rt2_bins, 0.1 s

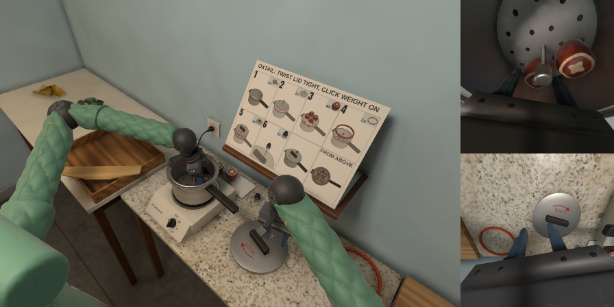R 601 -263 996, 0 0 -100, -18 98 0, 40. L 687 116 917, 19 -24 -95, 78 62 0, 65. Camera 173 -434 1716, 58 48 -66, 64 -76 1

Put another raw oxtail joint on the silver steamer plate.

0 128 128 128 128 128 128 162 129 128 142 128 128 128 103
